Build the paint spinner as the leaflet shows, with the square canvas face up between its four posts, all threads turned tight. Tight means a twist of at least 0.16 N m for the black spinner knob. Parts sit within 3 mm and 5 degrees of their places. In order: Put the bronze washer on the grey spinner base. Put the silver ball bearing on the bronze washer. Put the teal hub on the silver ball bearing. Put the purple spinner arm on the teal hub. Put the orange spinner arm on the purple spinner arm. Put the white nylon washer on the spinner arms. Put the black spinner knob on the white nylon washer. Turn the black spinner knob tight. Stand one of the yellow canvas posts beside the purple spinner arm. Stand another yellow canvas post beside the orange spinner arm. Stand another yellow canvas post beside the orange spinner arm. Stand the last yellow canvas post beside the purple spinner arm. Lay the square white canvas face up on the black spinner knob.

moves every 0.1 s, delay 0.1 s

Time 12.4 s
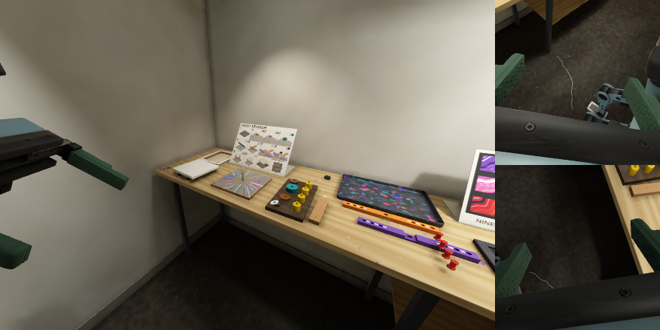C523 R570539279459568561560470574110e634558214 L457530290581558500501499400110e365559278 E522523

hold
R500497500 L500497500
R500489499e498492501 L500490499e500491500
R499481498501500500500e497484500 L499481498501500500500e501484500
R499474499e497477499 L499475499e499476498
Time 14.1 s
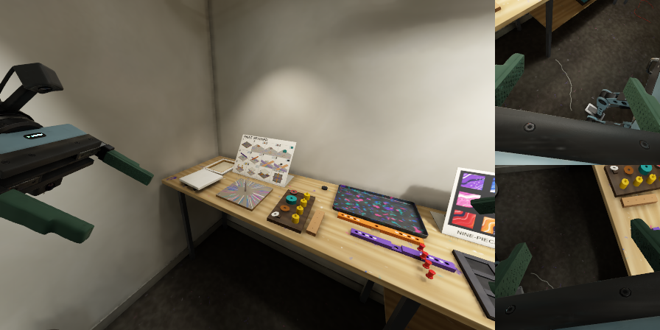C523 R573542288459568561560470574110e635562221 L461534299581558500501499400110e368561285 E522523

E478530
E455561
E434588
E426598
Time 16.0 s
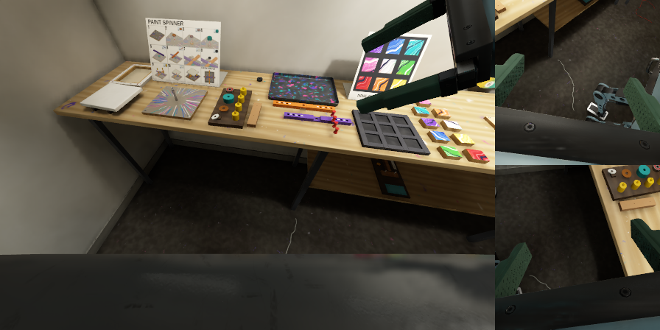C553 R545531315438567541527470591110e628551276 L436522281575558532540499408110e357549232 E500553

B528522499
B531525499
B534528498
B538530498
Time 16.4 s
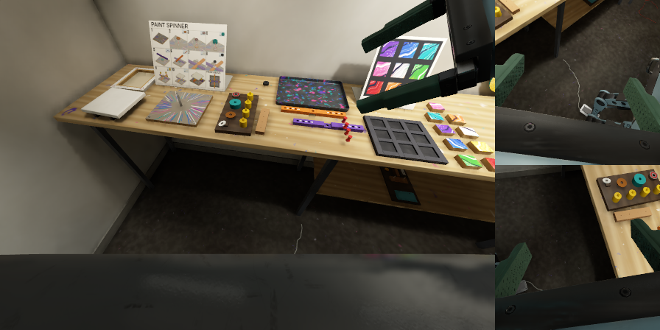C553 R545531315438567541527470591110e627551277 L436522281575558532540499408110e356549233 E500553

B540532498
B542534498
B544536498
B546537498
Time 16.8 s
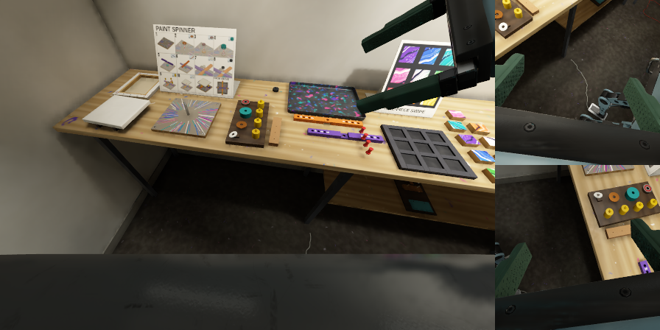C553 R545531315438567541527470591110e627551277 L436522281575558532540499408110e356549233 E500553

B547537498
B547538498
B547538498
B547538498
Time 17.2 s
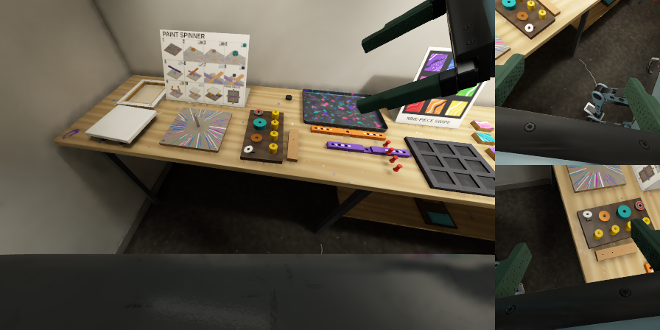C553 R545531315438567540527470591110e627551277 L436522281575558532540499408110e356549233 E500553

B547537498
B545536498
B543534498
B541533498
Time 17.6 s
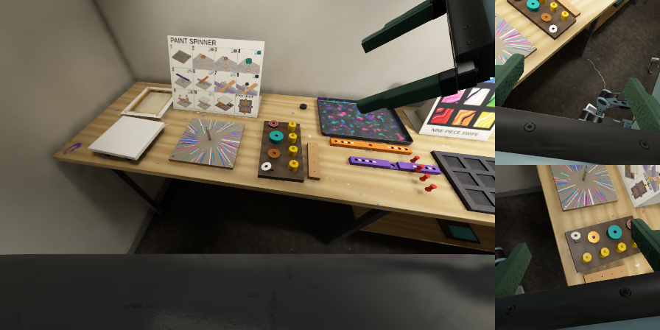C553 R545531315438568540527470591110e628551276 L436522281575558532540499408110e356549232 E500553

B539531498
B535528498
B532526499
B529523499
